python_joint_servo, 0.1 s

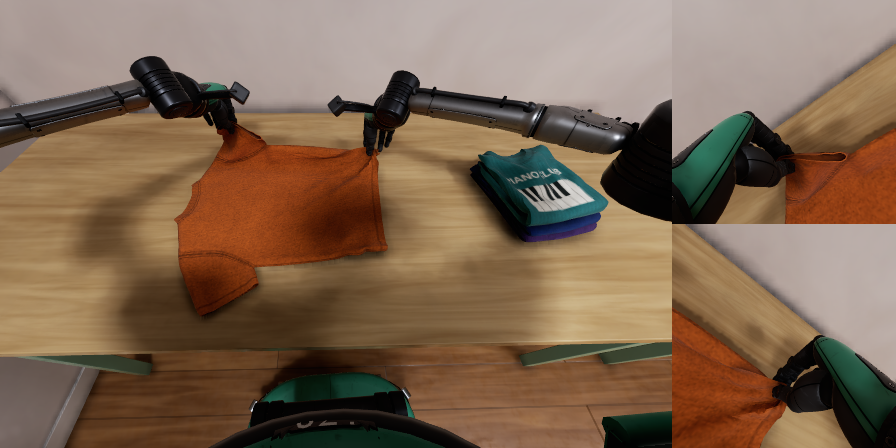R joints 93 34 -96 82 49 -58 66, 665 -130 61, 6 0 -100, 100 -6 6, 0, tips 15 40 125, 22 53 126, 7 53 126, -13 47 122, -28 49 110. L joints 96 47 -96 89 43 -47 62, 688 202 119, 27 -1 -96, -96 2 -27, 0, tips 15 -41 125, 22 -52 126, 5 -50 125, -13 -47 121, -27 -49 109. Torso joints 220. Base. Camera 145 -6 460, 58 -5 -81, -7 -100 1
right.servo_j([1.622, 0.590, -1.678, 1.423, 0.863, -1.014, 1.149])
right.gripper.move(0.000)
right.move_thumb(0.015, 0.040, 0.125)
right.move_index(0.022, 0.053, 0.126)
right.move_middle(0.007, 0.053, 0.126)
right.move_ring(-0.013, 0.047, 0.122)
right.move_little(-0.028, 0.049, 0.110)
left.servo_j([1.677, 0.825, -1.669, 1.555, 0.754, -0.826, 1.080])
left.gripper.move(0.000)
left.move_thumb(0.015, -0.041, 0.125)
left.move_index(0.022, -0.052, 0.126)
left.move_middle(0.005, -0.050, 0.125)
left.move_ring(-0.013, -0.047, 0.121)
left.move_little(-0.027, -0.049, 0.109)
torso.move(0.220)
base.move(0.000, 0.000, 0.000)

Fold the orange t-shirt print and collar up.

right.servo_j([1.631, 0.610, -1.689, 1.467, 0.842, -1.019, 1.181])
right.move_thumb(0.022, 0.085, 0.096)
right.move_index(0.019, 0.026, 0.112)
right.move_middle(0.005, 0.038, 0.118)
left.servo_j([1.682, 0.889, -1.662, 1.663, 0.756, -0.867, 1.088])
left.gripper.move(0.001)
left.move_thumb(0.022, -0.086, 0.097)
left.move_index(0.018, -0.023, 0.111)
left.move_middle(0.005, -0.037, 0.118)
